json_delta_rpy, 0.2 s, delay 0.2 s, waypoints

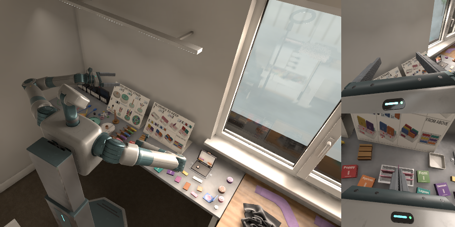R 557 -201 77, 61 -6 -79, -10 -100 0, 2. L 647 193 556, 77 -61 -18, -62 -78 0, 128. Base. Camera -531 -797 1560, 69 30 -65, 47 -88 9

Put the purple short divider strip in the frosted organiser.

{"right": {"position": {"x": -1.0, "y": -0.2, "z": -22.8}, "rotation": {"roll": 0.3, "pitch": 0.5, "yaw": 0.0}, "grip": 0.00}, "left": {"position": {"x": 0.1, "y": 0.2, "z": -0.1}}, "base": {"forward": -0.1, "left": 0.0, "turn_left": 0.0}}
